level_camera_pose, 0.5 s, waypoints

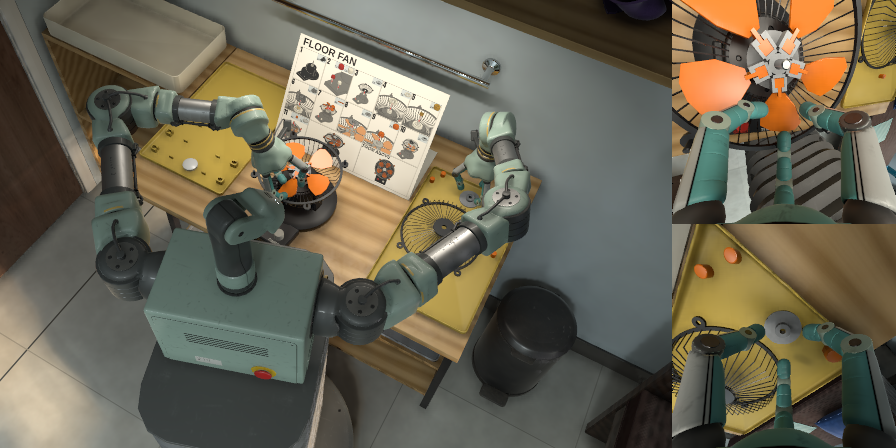R 427 1337 985, 0 100 0, 94 0 -34, 50, tips 0 -33 147, 29 16 146, -28 16 147. L -53 1238 909, 36 93 -7, 93 -36 8, 39, tips 0 29 146, 25 -15 146, -22 -13 146. Base. Camera 2167, 4 84 54, 100 -5 0
R607834496500600500594500466050t500500500i500500500m500500500 L487810477536593493593464508039t500500500i500500500m500500500 B500500500

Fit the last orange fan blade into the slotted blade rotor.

Rt500499500m499500500 L485805478536593493593464508044i500501501m494496501
